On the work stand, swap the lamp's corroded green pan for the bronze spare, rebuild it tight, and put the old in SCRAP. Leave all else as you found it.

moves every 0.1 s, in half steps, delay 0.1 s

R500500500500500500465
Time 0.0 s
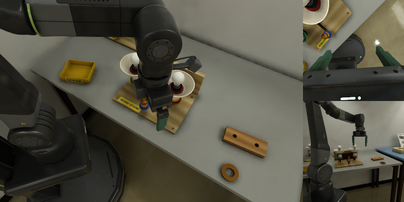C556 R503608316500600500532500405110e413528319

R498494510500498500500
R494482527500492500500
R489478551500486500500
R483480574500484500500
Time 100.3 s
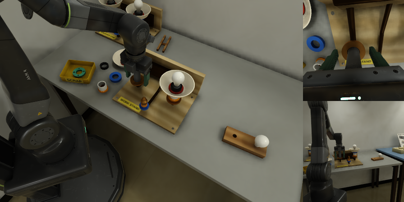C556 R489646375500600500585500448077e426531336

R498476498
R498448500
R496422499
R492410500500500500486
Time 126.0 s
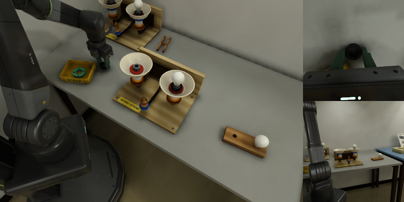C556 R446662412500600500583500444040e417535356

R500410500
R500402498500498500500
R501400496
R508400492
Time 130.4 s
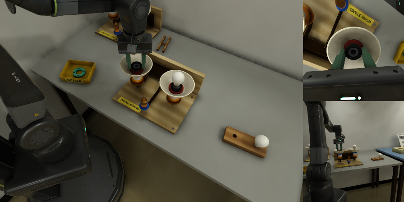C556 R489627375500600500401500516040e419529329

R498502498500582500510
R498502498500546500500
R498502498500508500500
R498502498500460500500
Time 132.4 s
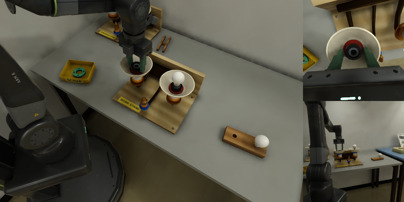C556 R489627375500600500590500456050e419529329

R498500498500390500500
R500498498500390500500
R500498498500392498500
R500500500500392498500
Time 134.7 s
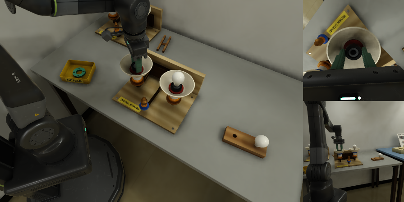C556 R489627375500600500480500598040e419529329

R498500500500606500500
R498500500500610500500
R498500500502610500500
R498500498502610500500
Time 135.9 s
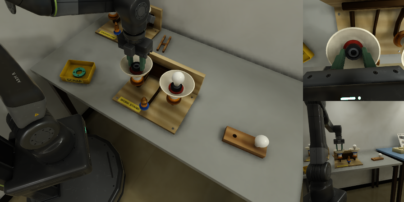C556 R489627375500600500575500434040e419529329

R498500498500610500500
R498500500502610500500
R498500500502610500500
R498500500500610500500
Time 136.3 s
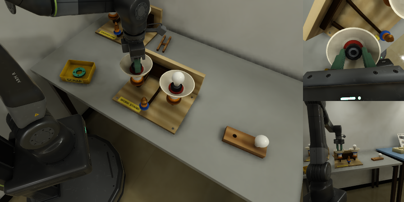C556 R489627375500600500500500400040e419529329

R498500500502608500500
R498500500502608500500
R498500500502610500500
R498500500502610500500
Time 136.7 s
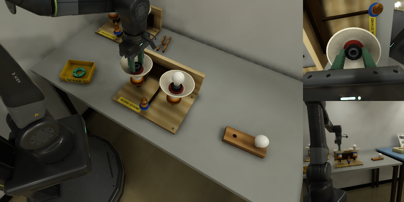C556 R489627375500600500434500425040e419529329

R498500500502610500500
R498500500500610500500
R498500500500608500500
R498500500502604500500
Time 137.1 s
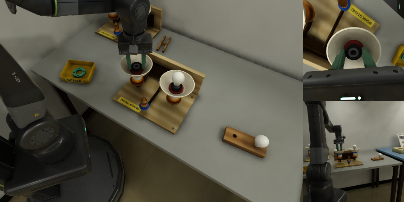C556 R489627375500600499400500500040e419529329

R498500500500582500500
R498500500500556500510
hold
R498500500500502500500
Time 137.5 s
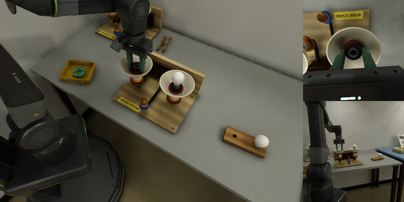C556 R489627375500600500414500551040e419529329

R500500500500482500500
R500500498500460500500
R500500498500430500500
R500498500500404500500
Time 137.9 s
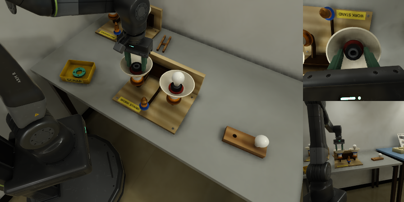C556 R489628375500600499403500523050e419529329

R500498500500394500500
R500500498500390500500
R498500498500390500500
R498500500500392500500
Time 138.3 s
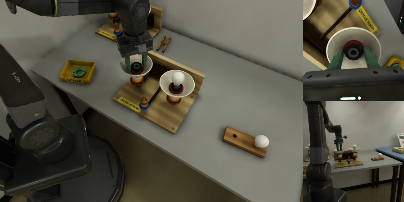C556 R489628375500600500418500443050e419529329

R500498500502392500500
R500500500500390500500
R498500498500390500500
R498500498500390500500
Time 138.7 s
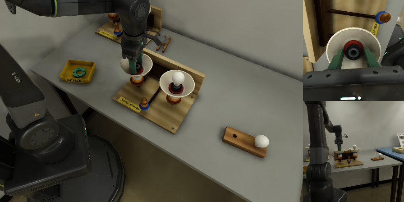C556 R489628375500600500487500401050e419529329

R500498498500392500500
R500498500500392500500
R500500500500390500500
R498500500500390500500
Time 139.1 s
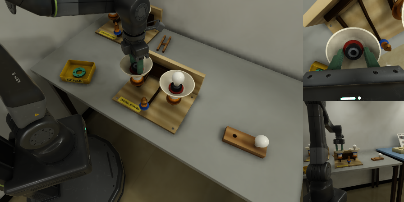C556 R489627375500600500556500417050e419529329

R498500500500392498500
R500498500500392498500
R500498498500390500500
R500500498500390500500
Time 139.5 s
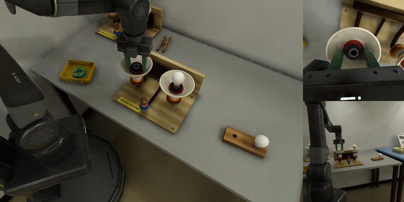C556 R489627375500600500599500487050e419529329

R500500498500392500500
R498500500500392500500
R498498500500390498500
R500498500500390498500
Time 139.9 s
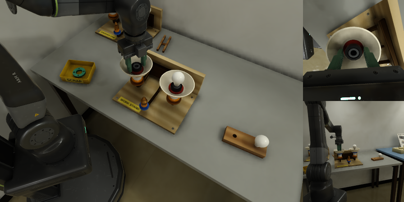C556 R489628375499600500576500565050e419529329

R500500498500392500500
R500500498500392500500
R498500500500390498500
R498498500500394498500
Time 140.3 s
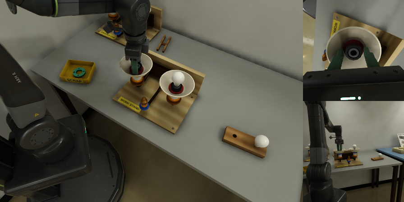C556 R489627375500600500503500600050e419529329

R500498500500420500500
R500500498500448500482
R500500498500472500500
R498498500500488500500
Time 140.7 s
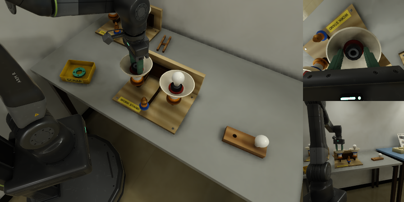C556 R489627375500600500450500587046e419529329

hold
hold
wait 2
R498500498500520500500
R498500498500546500500
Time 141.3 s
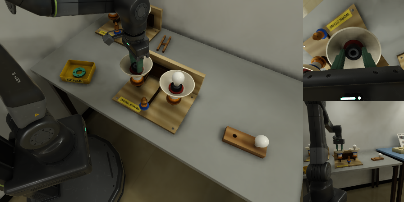C556 R489627375500600500450500587040e419529329

R498500498500574500500
R498500500500596500500
R498500500500606500500
R498500500500610500500
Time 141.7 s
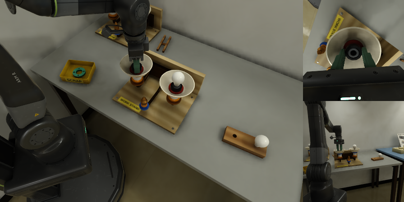C556 R489627375500600500499500600040e419529329

R498500498500610500500
R498500498500610500500
R498500498500610500500
R498500498502608500500
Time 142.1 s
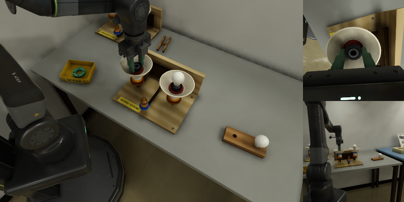C556 R489628375500600500574500568040e419529329

R498500498502608500500
R498500498500610500500
R498500500500610500500
R498500500502610500500
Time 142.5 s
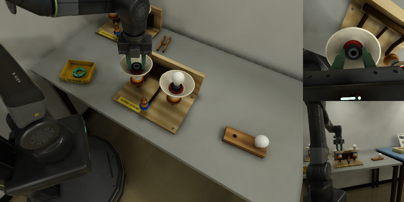C556 R489628375500600500598500480040e419529329

R498500498502610500500
R498500498500608500500
R498500498500608500500
R498500500502610500500
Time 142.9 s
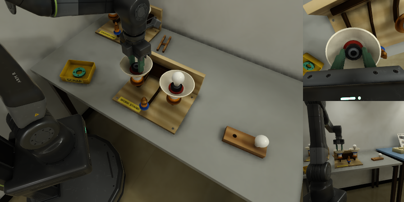C556 R489628375500600500551500414040e419529329

R498500500502610500500
R498500500502610500500
R498500500502610500500
R498500500502608500500
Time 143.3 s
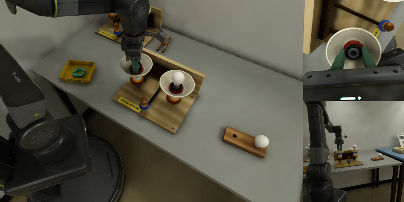C556 R489628375500600500470500405040e419529329

R498500500502608500500
R498500500502610500500
R498500500502610500500
R498500500502610500500
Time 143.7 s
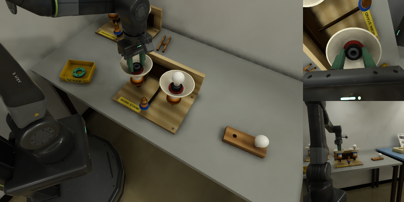C556 R489628375500600499409500458040e419529329

R498500500502610500500
R498500500502604500500
R498500500500582500500
R498500500500556500510
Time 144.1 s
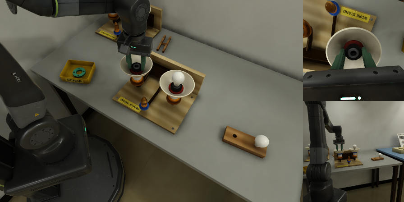C556 R489628375500600500407500536040e419529329

R498500500500528500500
R498500500500500500500
R498500500500458500500
R500500498500420498500
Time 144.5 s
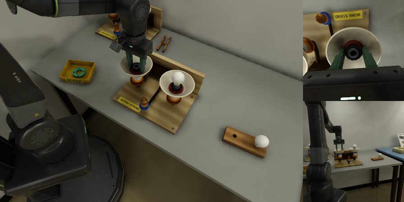C556 R489628375500600500411500546050e419529329

R500500498500402498500
R500498500500394500500
R500498500500390500500
R500500498500390500500
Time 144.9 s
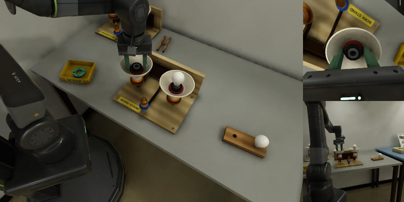C556 R489628375500600500404500473050e419529329

R498500498500392500500
R498500500500392500500
R500500500500390500500
R500500500500390500500
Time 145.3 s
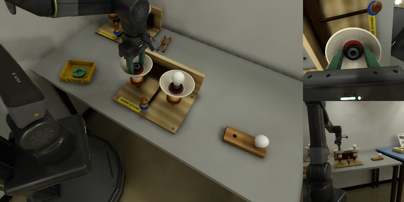C556 R489628375500600500447500415050e419529329

R500498500500392500500
R500498498500392500500
R498500498500390500500
R498500500500390500500
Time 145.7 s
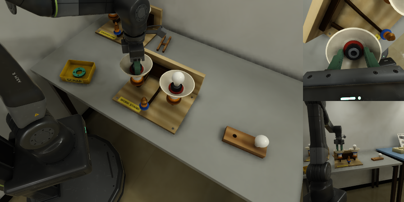C556 R489628375500600500527500404050e419529329

R500498500500392498500
R500498498500392498500
R498500498500390500500
R498500500498390500500
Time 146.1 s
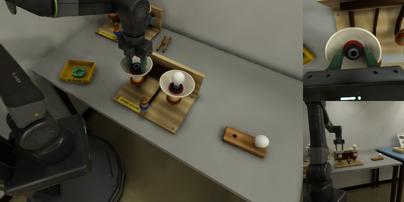C556 R489628375500600500594500465050e419529329

R500500500500392500500
R500500500500392500500
R500500498500390498500
R498498498500390498500
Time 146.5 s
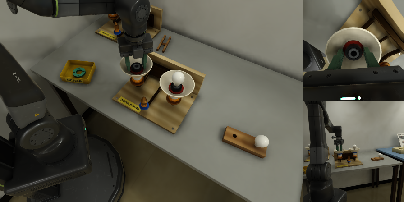C556 R489628375500600500588500547050e419529329

R498498498500392500500
R500500500500392500500
R500500500500390500500
R500498500500392500500
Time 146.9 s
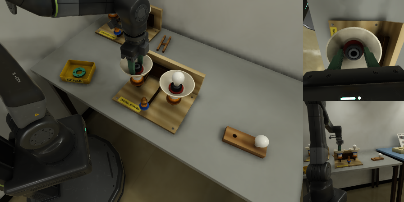C556 R489628375500600500525500597050e419529329

R500498500500398500500
R498500498500408498482
R498500498500442498500
R500500500500478500500
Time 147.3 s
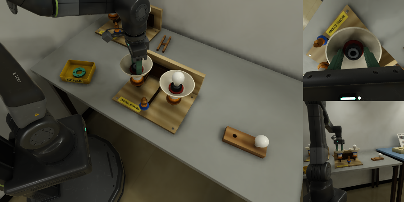C556 R489628375500600500459500591050e419529329

R500500500
hold
hold
R500500500500500500490
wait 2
R500500500500526500500
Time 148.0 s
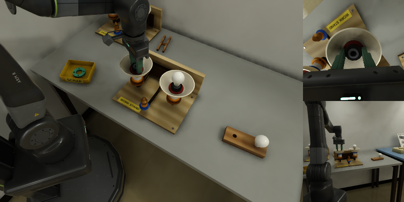C556 R489628375500600500450500587040e419529329

R500500500500554500500
R500500500500578500500
R500500500500598500500
R500500498500608500500
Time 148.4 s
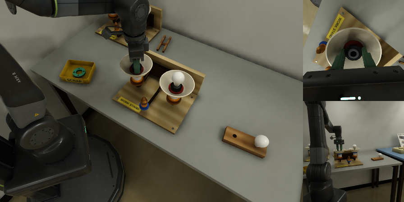C556 R489628375500600500495500600040e419529329

R500500498500610500500
R500500498502610500500
R500500498502608500500
R500500498500608500500
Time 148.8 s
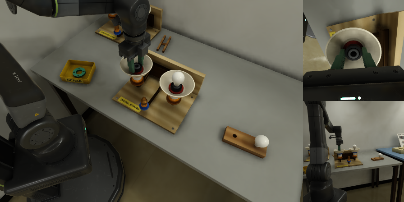C556 R489628375500600500577500563040e419529329

R500500498500610500500
R498500498502610500500
R498500498502610500500
R498500498500610500500
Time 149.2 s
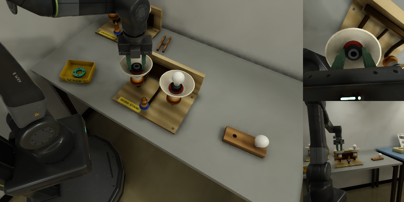C556 R489628376500600500600500495040e419529329

R498500498500608500500
R498500498500608500500
R498500498500610500500
R498500498500610500500
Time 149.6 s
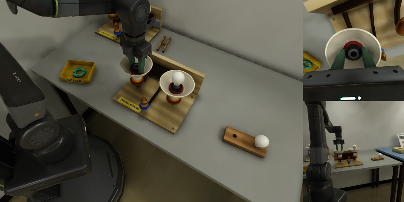C556 R489628375500600500555500416040e419529329

R497500497500610500500
R497500497502610500500
R496500499502606500500
R496500499502586500500
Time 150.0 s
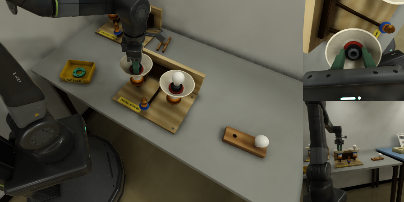C556 R489629375500600500475500403040e419529329

R498500500502566500500
R498500500502552500500
R498500500502542500500
R498500500502540500500
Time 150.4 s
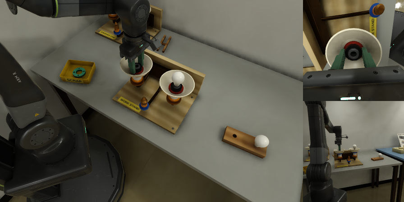C556 R489629375500600500437500422040e419529329

R498500500502542500500
R498500500502542500500
R498500500502536500500
R498500500500526500500
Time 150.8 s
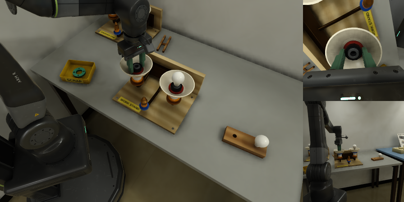C556 R489629375500600500418500443041e419529329

hold
R498500498
hold
R498500498500504500510
hold
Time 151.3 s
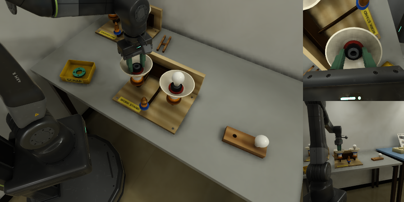C556 R489629375500600500416500446040e419529329

hold
hold
hold
hold
R500474500500494500500
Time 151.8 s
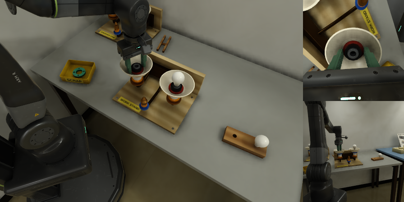C556 R489629375500600500415500447050e419529329

R502444498500488500500
R505418495500480500500
R513406489500474500513
R532420474500468500500
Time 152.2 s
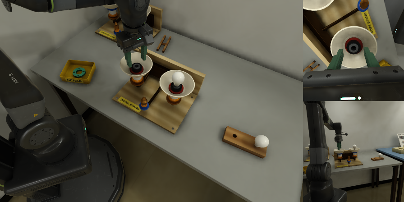C556 R489618375500600500420500440050e416529326

R556444459500464500500
R575472447500464500500
R583490439500466500500
R586500435498466500500
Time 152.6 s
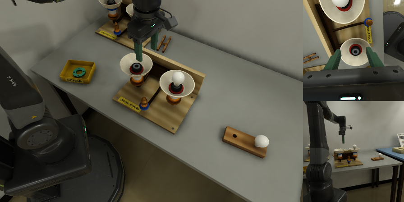C556 R501605367500600501439501421063e419529326

R586500435498464500500
R586500435498464498500
R586502435500466498500
R586502437500466500500
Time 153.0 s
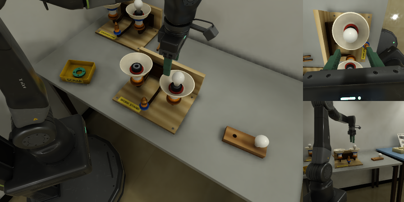C556 R522605351500600500465500406063e435532329

R588504438498466500500
R587512440498466498500
R585520441500466498500
R584528445500466498500
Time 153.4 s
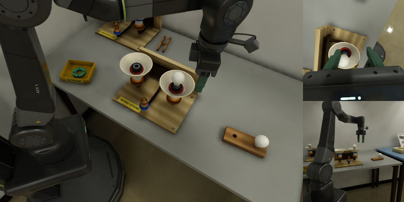C556 R542607337500600501491501400063e453538329

R582538446498468498500
R579546450498470500500
R577552456498470500500
R577558458500470498500
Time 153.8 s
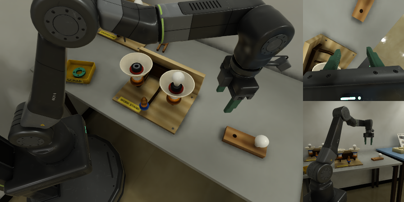C556 R561616326499600500515500401063e471549327

R575560457500472498500
R575558457500472498500
R577558460498472498500
R575558459498472498500
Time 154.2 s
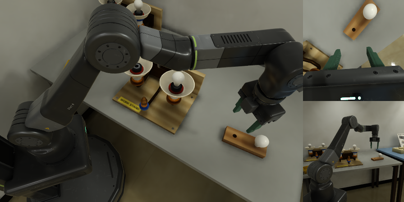C556 R578630316500600501537501407063e489564324

R570556462500474500500
R554542469500480500500
R535528479500486498500
R516512491498492498500
